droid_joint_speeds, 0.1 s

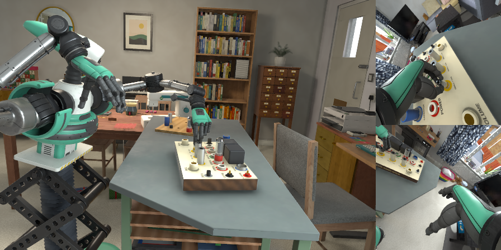R joints 136 91 -70 128 -79 104 -142, 343 -327 287, 1 0 -100, 100 0 1, 96, tips 15 -12 123, 21 106 124, 4 106 125, -13 107 122, -28 104 102. L joints 116 39 -103 87 120 -53 -30, 571 57 93, 1 -3 -100, -34 94 -3, 12, tips 14 -32 124, 24 -60 125, 5 -59 125, -11 -43 56, -22 -42 51. Torso joints 199. Base. Camera 684 -1038 433, -13 96 -24, 99 15 5

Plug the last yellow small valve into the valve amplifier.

[0.00, 0.00, 0.00, 0.00, 0.00, 0.00, 0.00, 0.00, 0.000, 0.000, 0.000, 0.000, 0.000, 0.000, 0.000, 0.000, 0.000, 0.000, 0.000, 0.000, 0.000, 0.000, 0.000, 0.00, 0.00, 0.00, 0.00, 0.00, 0.00, 0.00, 0.86, 0.000, 0.000, 0.000, 0.002, -0.014, 0.000, 0.000, 0.000, 0.000, 0.000, 0.000, 0.000, 0.000, 0.000, 0.000, 0.000, 0.000, 0.000, 0.00]
